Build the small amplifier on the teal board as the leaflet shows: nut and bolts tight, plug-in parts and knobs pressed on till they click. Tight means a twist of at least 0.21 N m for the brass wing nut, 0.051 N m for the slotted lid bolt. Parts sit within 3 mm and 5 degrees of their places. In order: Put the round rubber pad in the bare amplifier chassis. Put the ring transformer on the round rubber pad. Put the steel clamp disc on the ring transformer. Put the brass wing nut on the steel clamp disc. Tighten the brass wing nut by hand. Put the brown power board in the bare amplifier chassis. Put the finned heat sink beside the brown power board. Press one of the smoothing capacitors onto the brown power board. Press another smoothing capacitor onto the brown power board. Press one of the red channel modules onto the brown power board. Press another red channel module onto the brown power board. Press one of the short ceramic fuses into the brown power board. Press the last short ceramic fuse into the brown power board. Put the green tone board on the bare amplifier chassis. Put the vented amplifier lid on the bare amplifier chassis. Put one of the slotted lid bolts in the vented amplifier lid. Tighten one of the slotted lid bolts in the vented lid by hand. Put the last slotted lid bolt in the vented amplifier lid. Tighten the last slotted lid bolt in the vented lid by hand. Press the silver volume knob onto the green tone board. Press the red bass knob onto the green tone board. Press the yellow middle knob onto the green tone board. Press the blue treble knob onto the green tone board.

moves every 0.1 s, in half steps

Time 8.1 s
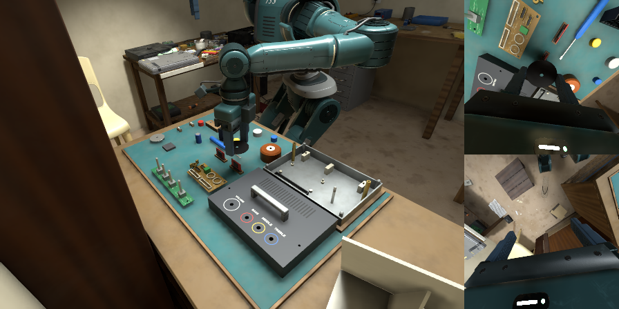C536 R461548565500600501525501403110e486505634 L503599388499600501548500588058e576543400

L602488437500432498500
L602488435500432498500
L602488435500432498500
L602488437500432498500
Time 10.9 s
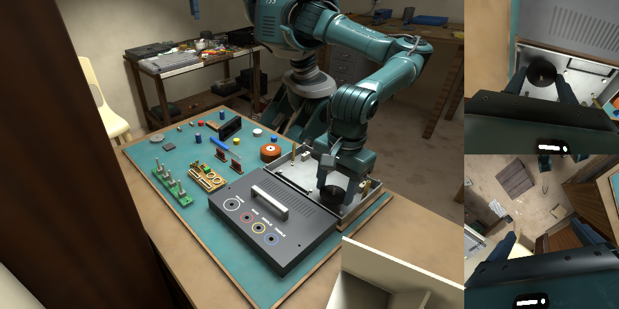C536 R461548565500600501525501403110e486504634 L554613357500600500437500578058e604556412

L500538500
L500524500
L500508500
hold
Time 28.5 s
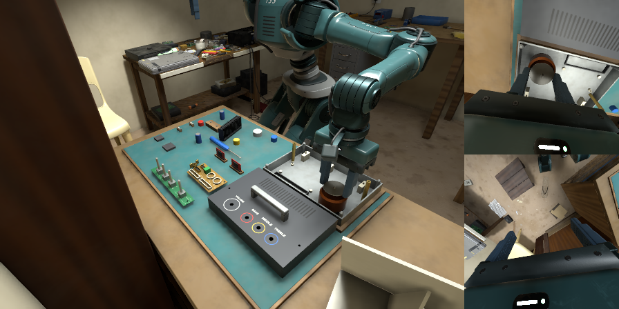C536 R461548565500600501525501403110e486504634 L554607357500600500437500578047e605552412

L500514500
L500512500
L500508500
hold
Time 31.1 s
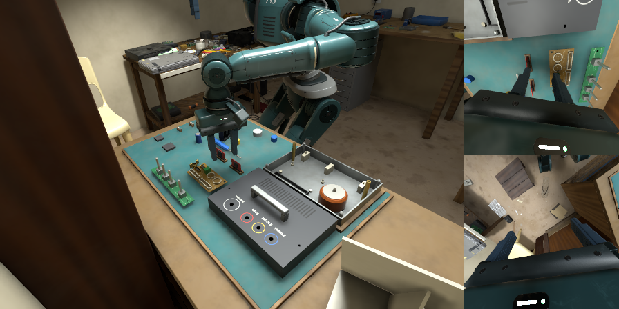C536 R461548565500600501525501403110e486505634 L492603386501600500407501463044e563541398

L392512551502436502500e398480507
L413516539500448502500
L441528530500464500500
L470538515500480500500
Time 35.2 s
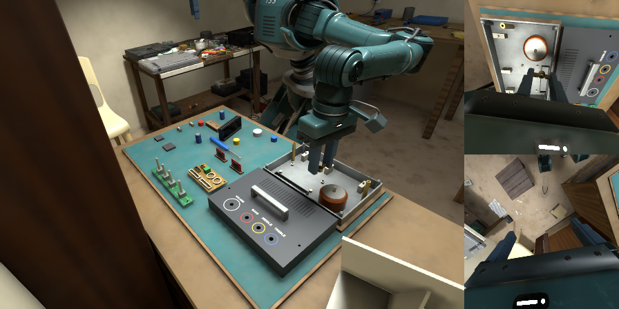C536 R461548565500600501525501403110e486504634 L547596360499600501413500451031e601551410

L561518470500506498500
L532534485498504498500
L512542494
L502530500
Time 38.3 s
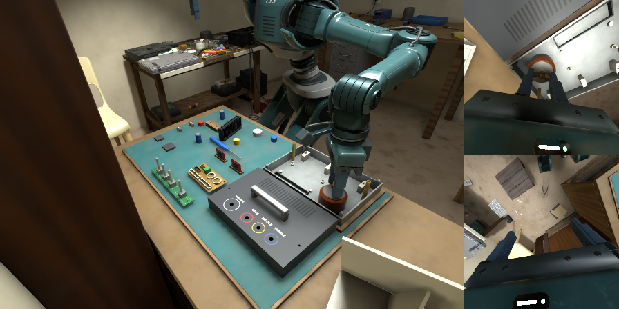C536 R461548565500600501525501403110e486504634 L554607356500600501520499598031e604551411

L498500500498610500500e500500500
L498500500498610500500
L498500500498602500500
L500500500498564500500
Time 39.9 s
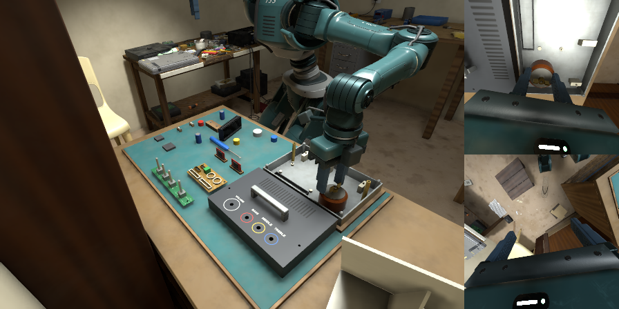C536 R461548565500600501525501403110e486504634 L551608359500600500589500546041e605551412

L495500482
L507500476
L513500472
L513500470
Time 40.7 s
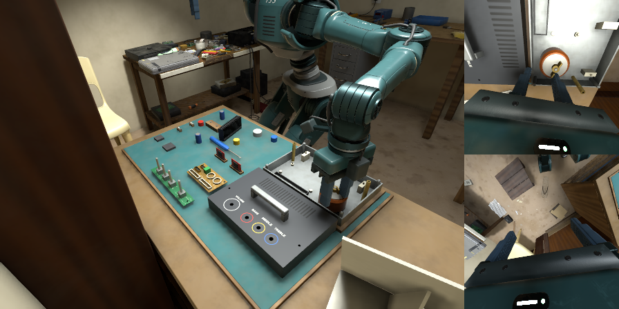C536 R461548565500600501525501403110e486504634 L551608349500600500589500547041e598548408

L470500493
L472500503
L476500515
L481500523
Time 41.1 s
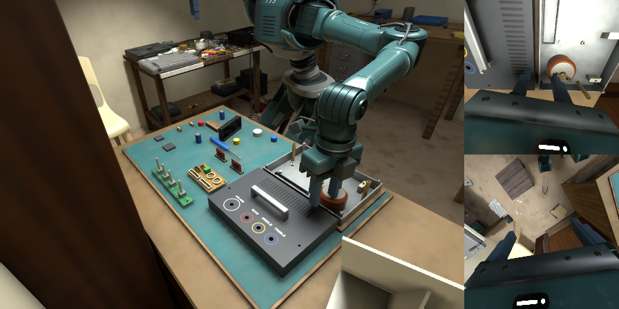C536 R461548565500600501525501403110e486504634 L546608350500600500589500546041e595547406

L485500528e506508502
L487500530e512510506
L495498530
L507500526
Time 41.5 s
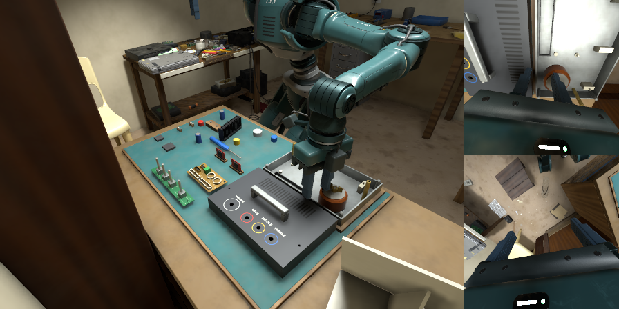C536 R460548565500600501525501403110e486505634 L543608355500600500589500546041e598549407

L519500521
L525500517
L530500509
L530500499
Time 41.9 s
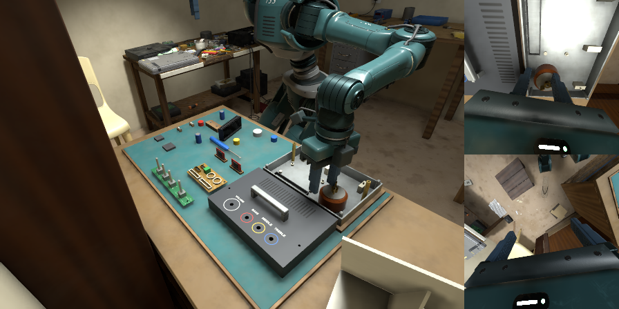C536 R460548565500600501525501403110e486504634 L548608359500600500589500546041e603550410

L524500485
L519502475
L517502471
L513500470
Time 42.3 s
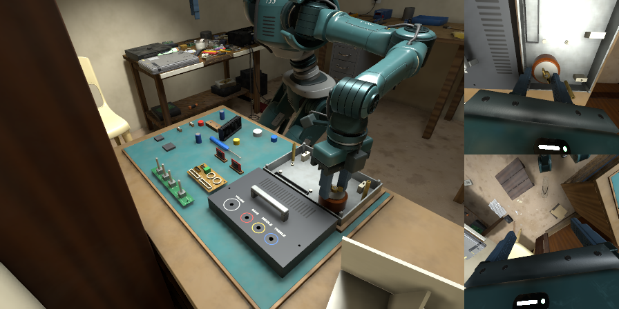C536 R461548565500600501525501403110e486504634 L552608354500600500588500547041e603549410

L503500472
L493500474
L483500477
L475500483e472504485
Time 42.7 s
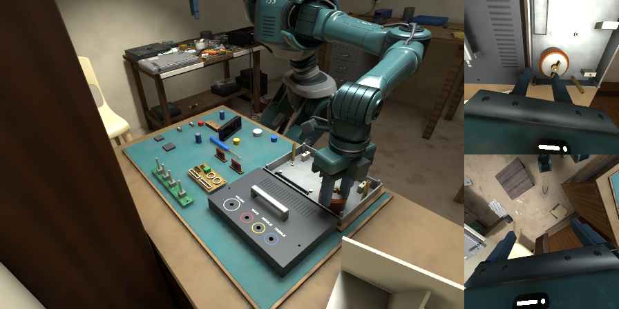C536 R461548565500600501525501403110e486504634 L551608349500600500589500547041e598548408

L470500491e476502487
L468498501
L474500513
L479500523
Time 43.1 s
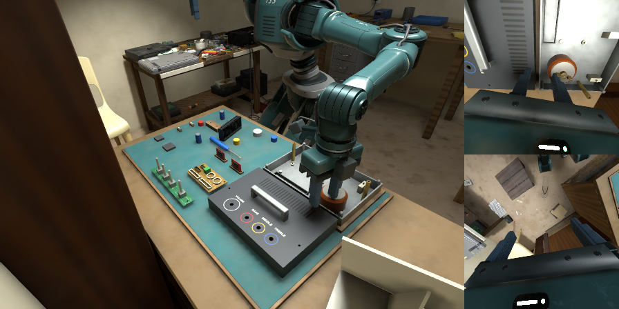C536 R461548565500600501525501403110e486504634 L545608350500600500589500546041e595548406

L485500528
L485500530
L495500530
L505500526
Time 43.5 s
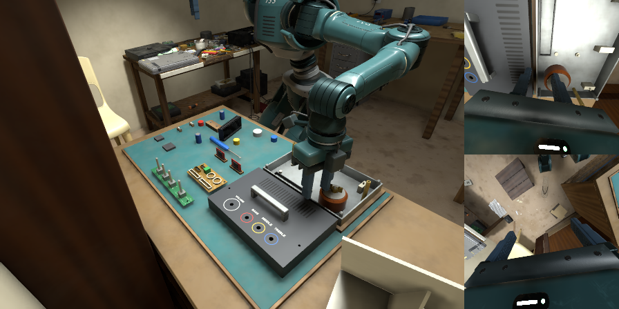C536 R460548565500600501525501403110e486504634 L543608356500600500589500546041e597548407

L517500523
L525500519
L530500509
L530500499e516510510
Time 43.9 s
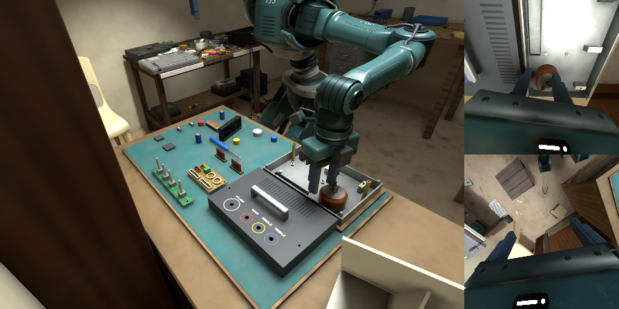C536 R460548565500600501525501403110e486504634 L548608359500600500589500546041e602549410

L526500487
L521500479
L517500473
L513500470
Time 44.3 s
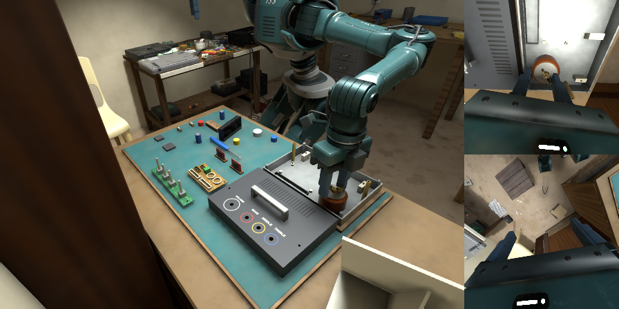C536 R461548565500600501525501403110e486505634 L552608354499600500588500547041e603550410

L505500470
L495500474
L485500478
L477500481
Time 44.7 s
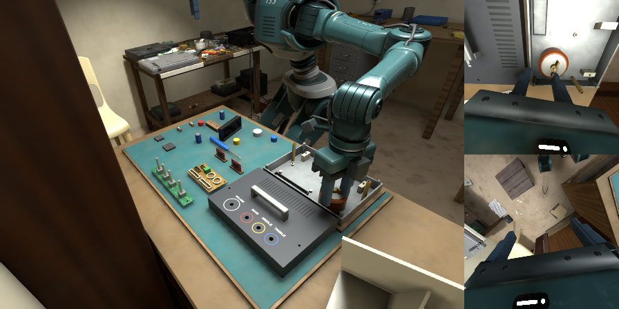C536 R461548565500600501525501403110e486505634 L551608349500600500589500547041e599549408

L470500489
L468500499
L474500511
L479500521
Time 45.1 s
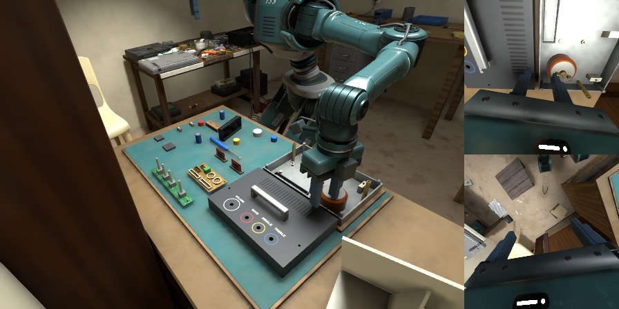C536 R460548565500600501525501403110e486505634 L546608349500600500589500546041e595548406

L483500527
L485500530
L493500530e512510506
L503498528
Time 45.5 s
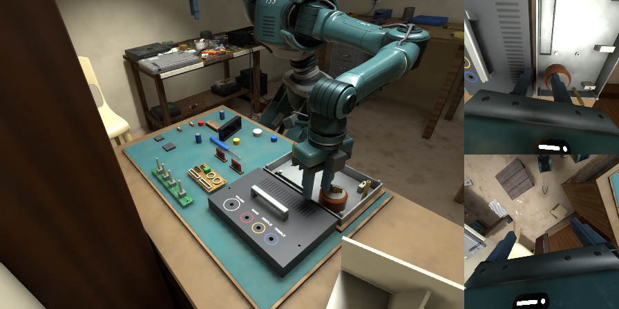C536 R460548565500600501525501403110e486504634 L543608355500600500589500546041e597548407

L515500524
L525500519
L528500511
L528500501
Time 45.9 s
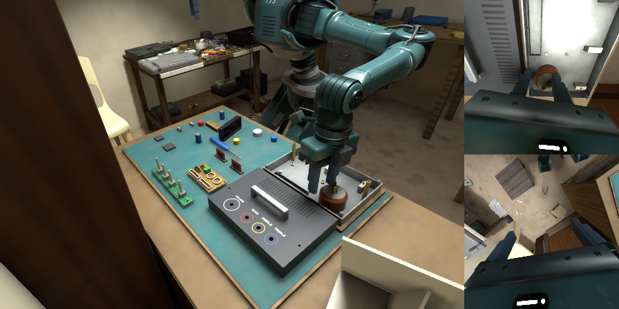C536 R460548565500600501525501403110e486504634 L547608359500600500589501546041e602550410

L526502489
L521502479
L519500473
L515500470
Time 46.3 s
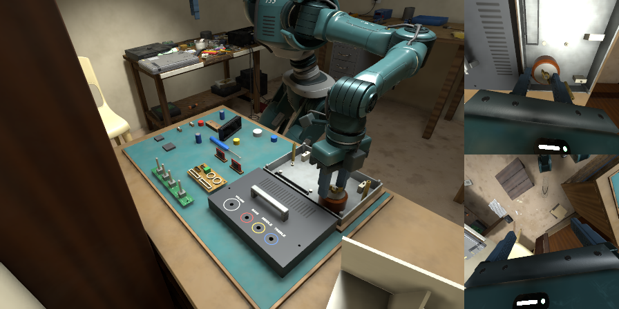C536 R460548565500600501525501403110e486504634 L551608355500600500589500547041e603549410

L507500470
L499500474
L496500484
hold
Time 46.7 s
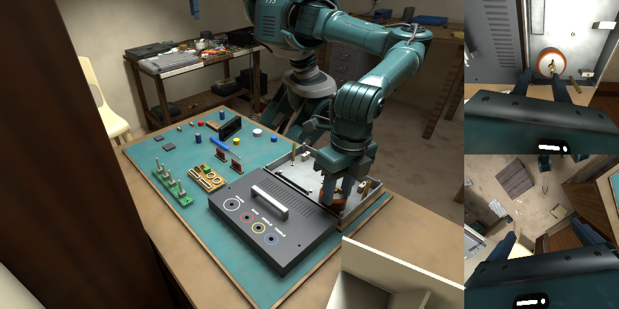C536 R461548565500600501525501403110e486504634 L552608350500600500589500546041e600548408

L498500498
hold
L498500498
L488500494e488506494
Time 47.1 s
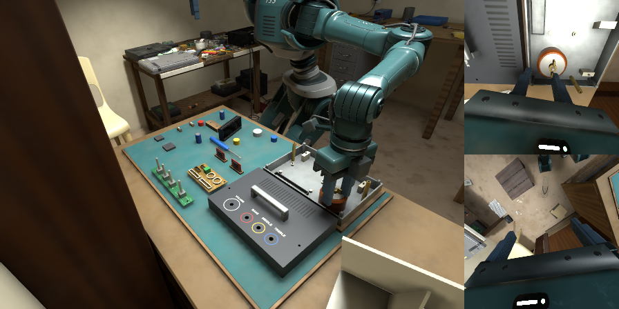C536 R461548565500600501525501403110e486504634 L552608350500600500589500546041e599548408

L480500487
L482500489500500500500
L492500498
L512500506
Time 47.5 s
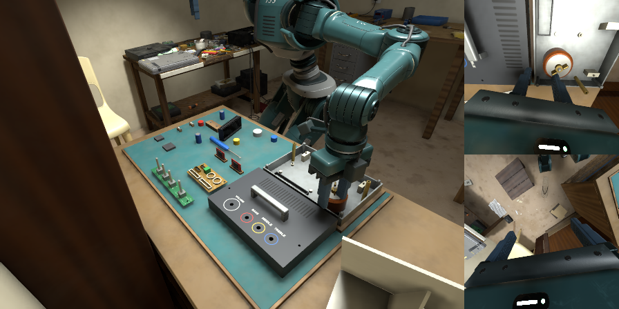C536 R461548565500600501525501403110e486504634 L550608349500600500589500546041e597549407

L523500517
L527500527
L519498533
L505500530
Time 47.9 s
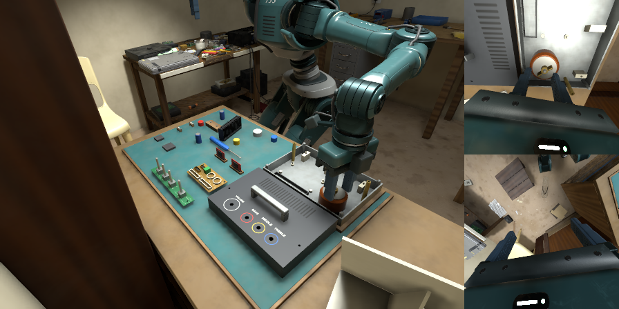C536 R461548565500600501525501403110e486504634 L554608354500600500589500546041e603550410

L495500522500492500500
L494500512500456500500e504504502
L498500504502418500500e500504500
L500500502502398500500
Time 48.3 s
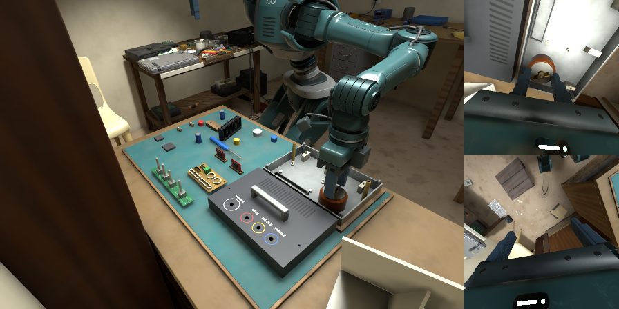C536 R461548565500600501525501403110e486505634 L553608356500600500564500577041e605550411

L498500500500400502500e500502500
L498500500500434500500
L500500500
L500500500500496500500
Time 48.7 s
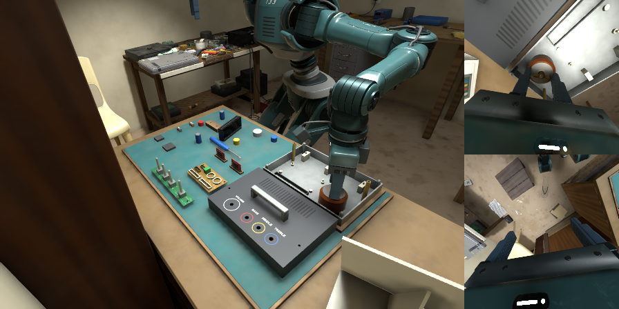C536 R461548565500600501525501403110e486505634 L553608356500600500530500596041e604551411

hold
L500500500500500500481
hold
hold
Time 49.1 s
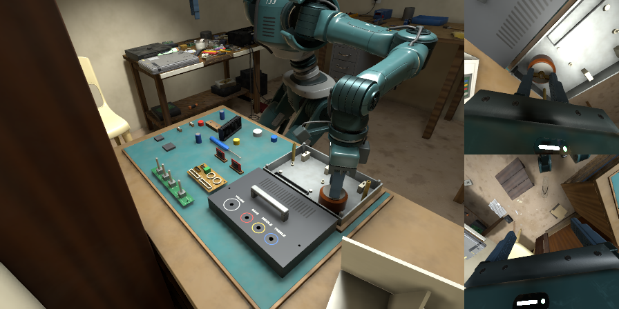C536 R461548565500600501525501403110e486505634 L553608356500600500529500596031e604551411

hold
L500500500500506500500
L500500500500538500500
L500500500500570500500e502502502
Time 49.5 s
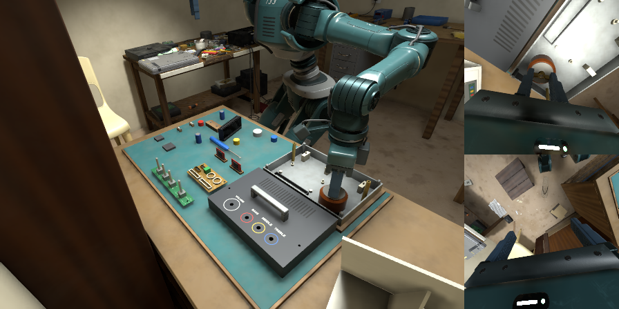C536 R461548565500600501525501403110e486505634 L553608356500600500546500589031e604550411

L500500500500586500500
L500500500500590500500
L500500500500592500500e500498500
L500500500498590500500
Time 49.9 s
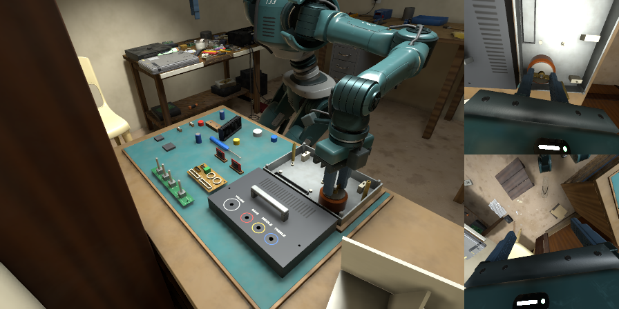C536 R461548565500600501525501403110e486505634 L553608357500600500587500550031e605550411

L500500500498578500500
L500500500498566500500e500500500
L500500500500562500500
L498500500500556500500
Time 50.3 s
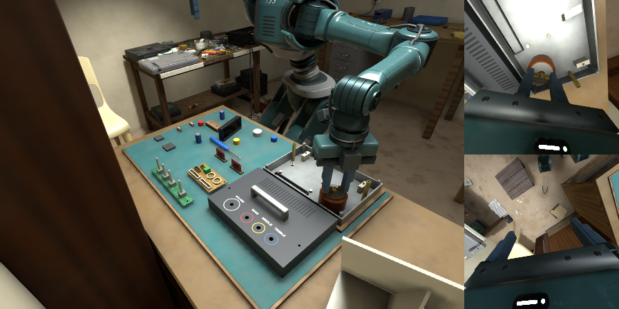C536 R461548565500600501525501403110e486504634 L554608357500600500600500496031e605550412

L498500500500536500500
hold
L498500498500504500500
hold
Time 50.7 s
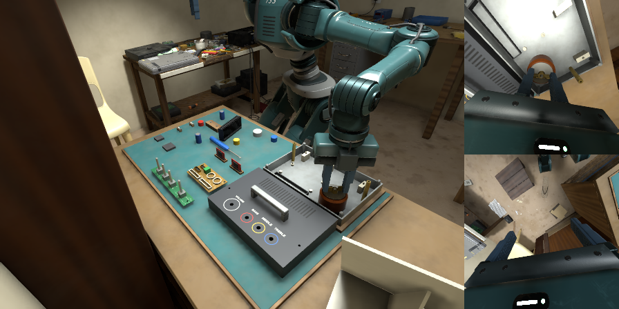C536 R461548565500600501525501403110e486504634 L554608357500600500599500486031e604549411

L498500500500502500510
L498500500498500500508
hold
L502500500500500500500
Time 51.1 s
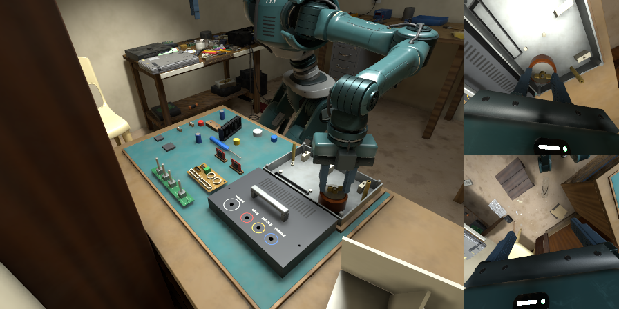C536 R460548565500600501525501403110e486504634 L553608357500600500599500486039e604549411

hold
hold
hold
L500472500e500504500
